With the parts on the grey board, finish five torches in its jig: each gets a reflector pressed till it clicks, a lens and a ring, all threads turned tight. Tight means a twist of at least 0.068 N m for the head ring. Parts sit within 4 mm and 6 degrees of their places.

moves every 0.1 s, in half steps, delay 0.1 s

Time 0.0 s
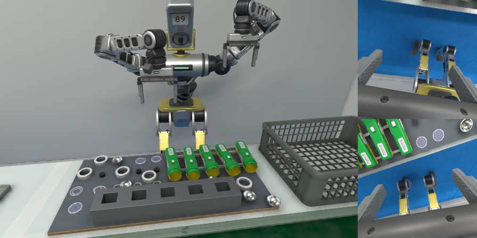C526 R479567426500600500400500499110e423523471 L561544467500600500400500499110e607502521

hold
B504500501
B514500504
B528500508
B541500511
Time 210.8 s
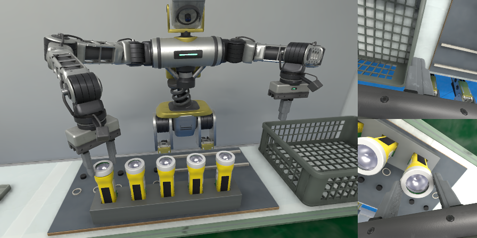C526 R447586356500600500434500425051e407518415 L586578407500600500401500489000e631534462

R498504500500606500500e502494499
R498504501500606500500
R500504502500606500500
R498504500500606500500e505492497
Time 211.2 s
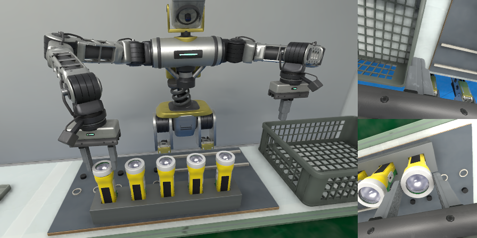C526 R447586356500600500400500504051e407517415 L586577407500600500401500489000e631534462

R498504500502606500500
R500504500502604500500
R500504502500604500500e502492500
R498504501500606500500
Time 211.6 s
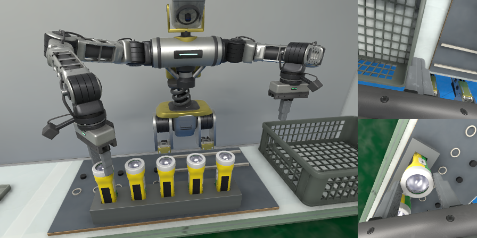C526 R447586356500600500432500574051e408516415 L586578407500600500401500489000e631534462

R498504501502606500500
R500504500502604500500e507492497
R500504502502604500500
R500504502500606500500
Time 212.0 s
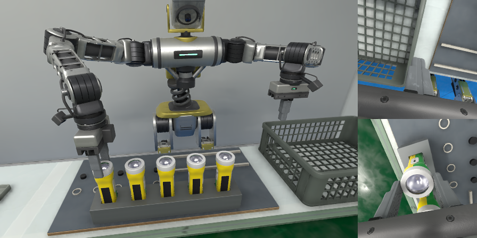C526 R447586356500600500505500600051e408514415 L586578407500600500401500489000e631534462

R500504502502592500508e504492499
R500504502502518500500
R500502500500438500500
R500500500500402500500e498506500
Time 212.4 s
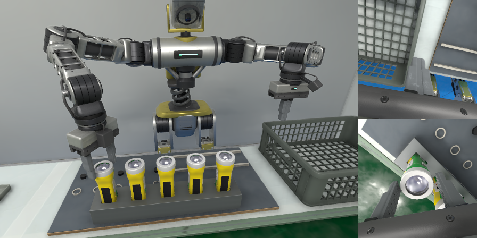C526 R447587356500600500539500592059e409513415 L586577407500600500401500489000e631534462

R500500500500396500500
R500498498500396500500
R500500500500396500500e498506500
R500500500500396500500
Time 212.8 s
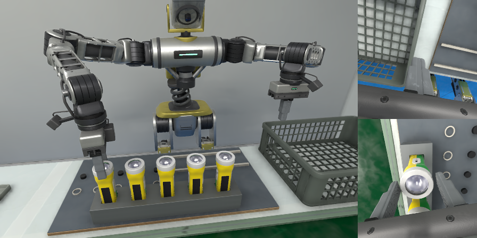C526 R447586356500600500463500593059e408515415 L586577407500600500401500489000e631534462

R500500500500396500500
R500500500500396500500e495506503
R500500500500396500500
R500500500500396500500
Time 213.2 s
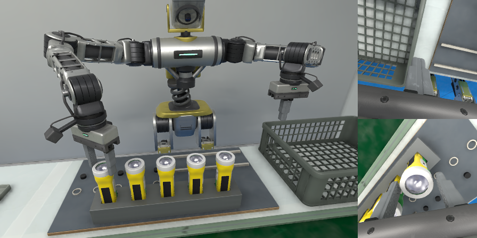C526 R447586356500600500408500539059e407516415 L586577407500600500401500489000e631534462

R498500500500396500500e500504498
R500500500500396500500
R502500500500410500490
R500500500500482500500
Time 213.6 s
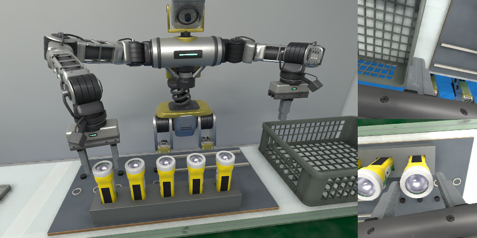C526 R447586356500600500407500464056e407518415 L586578407500600500401500489000e631534462

R498500500500558500500e502492500
R500500500500594500500
R500500500500602500500
R500500500500602500500e505492497
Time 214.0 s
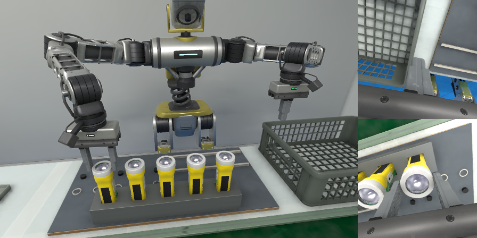C526 R447586356500600500400500504051e407517415 L586577407500600500401500489000e631534462

R500500500500600500500
R500500500500600500500
R500500500500602500500e502492500
R500500500500602500500
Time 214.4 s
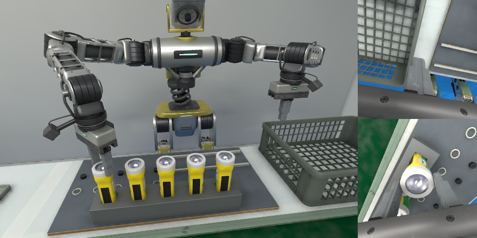C526 R447587356500600500430500572051e407516415 L586577407500600500401500489000e631534462

R500500500500600500500
R498500500500600500500e504490499
R498500500500602500500
R500502500500604500500
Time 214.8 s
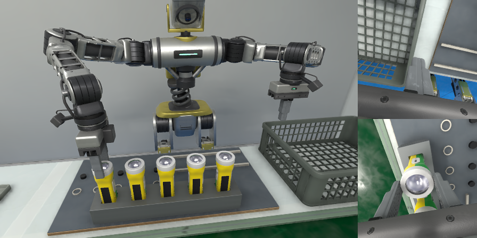C526 R447587356500600500498500600052e408514415 L586577407500600500401500489000e631534462

R500502500500598500500
R498502500500564500500e504492499
hold
R500500502500510500500
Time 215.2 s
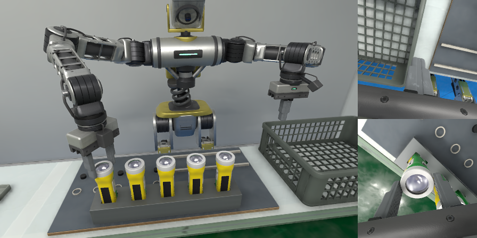C526 R447587356500600500549500587052e409513415 L586578407500600500401500489000e631534462

hold
hold
R500500500500504500508
hold
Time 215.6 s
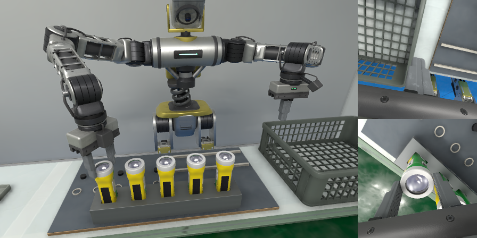C526 R447587356500600500550500587051e409513415 L586578407500600500401500489000e631534462

hold
R500500500
hold
hold
R500480500
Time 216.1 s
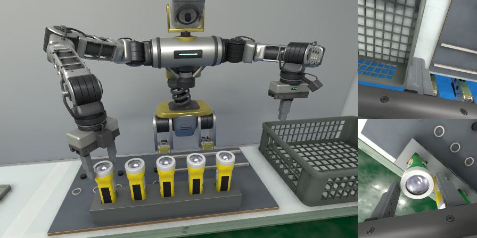C526 R447587356500600500551500586059e409513415 L586577407500600500401500489000e631534462

R495460503500498500500
R480444516500484500500
R462436530500468500500
R450432538500458500500
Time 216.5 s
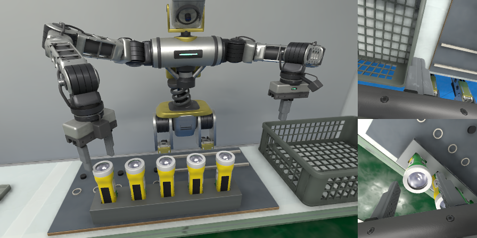C526 R445579358500600500547500588059e406510417 L586578407500600500401500489000e631534462

R449436542500458500500
R459450534502466500500
R470466522502476500500e481490526
R485484511502488500500
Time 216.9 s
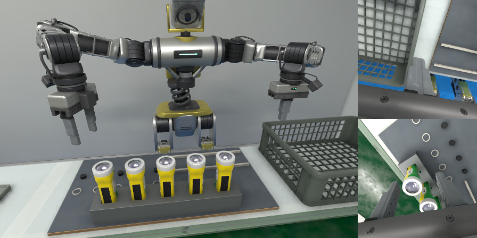C526 R435566366500600500520500598059e397508427 L586577407500600500401500489000e631534462

R497496503500496500500
hold
hold
L500500500500500500540
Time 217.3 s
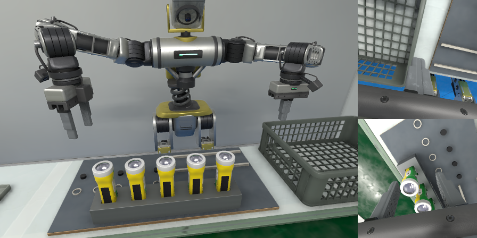C526 R433564367500600500514500599059e396507429 L586577407500600500401500489000e631534462

L500500500500500500540
L500500500500500500540
L500500500500500500529
hold
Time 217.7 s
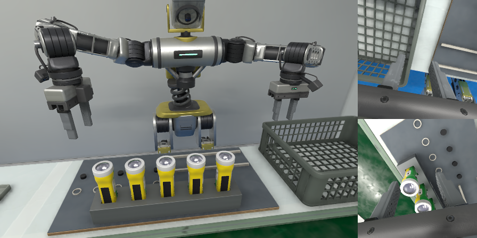C526 R433564367500600500514500599059e396507429 L586577407500600500401500489040e631534462

hold
hold
hold
hold
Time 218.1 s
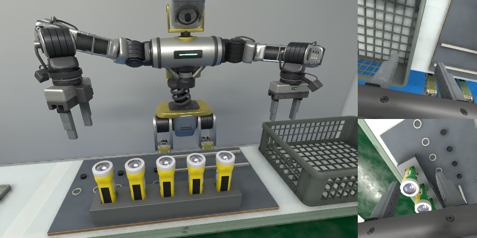C526 R433564367500600500514500599059e396507429 L586577407500600500401500489060e631534462

hold
hold
hold
hold
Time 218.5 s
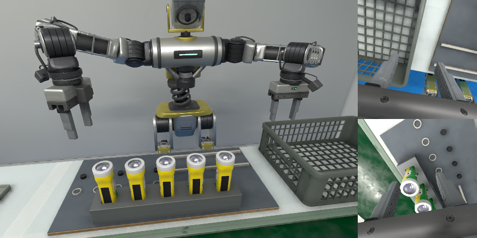C526 R433564367500600500514500599059e396507429 L586577407500600500401500489060e631534462

done
